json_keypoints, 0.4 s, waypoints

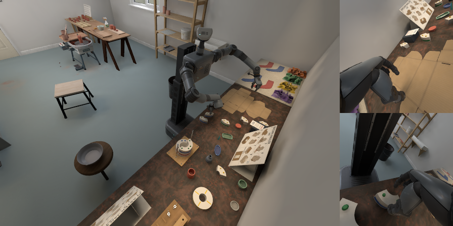R 346 -49 809, -1 -1 -100, -66 75 0, 32, tips 17 14 123, 27 79 125, 6 44 75, -13 41 67. L 517 540 907, 3 -4 -100, -90 44 -5, 31, tips 16 -14 123, 26 -78 125, 6 -44 75, -13 -40 66. Base. Camera 788 -1113 1859, -48 50 -72, 69 72 4
{"right": {"points": [347.0, -48.6, 928.9, 362.8, -68.9, 808.9, 328.9, -30.0, 809.0], "thumb": [16.8, 13.5, 123.1], "index": [26.5, 79.5, 124.9], "middle": [5.6, 43.7, 74.9], "ring": [-13.1, 40.6, 67.0]}, "left": {"points": [513.4, 544.3, 1026.8, 494.6, 551.0, 905.8, 540.2, 528.5, 908.2], "thumb": [16.5, -13.7, 123.1], "index": [26.4, -78.2, 124.7], "middle": [5.6, -44.0, 74.7], "ring": [-13.1, -39.9, 66.2]}, "base": [0.0, 0.0, 0.000]}

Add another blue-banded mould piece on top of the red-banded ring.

{"right": {"points": [355.9, -48.1, 891.1, 371.7, -68.6, 771.1, 337.7, -29.4, 771.2], "thumb": [16.9, 13.2, 123.1], "index": [26.3, 79.6, 124.9], "middle": [5.6, 44.2, 74.6], "ring": [-13.3, 40.6, 66.2]}, "left": {"points": [513.6, 544.2, 1026.8, 494.9, 550.8, 905.8, 540.4, 528.4, 908.1], "thumb": [16.5, -13.4, 123.2], "index": [26.3, -78.5, 124.7], "middle": [5.6, -43.7, 74.3], "ring": [-13.2, -39.9, 66.1]}}
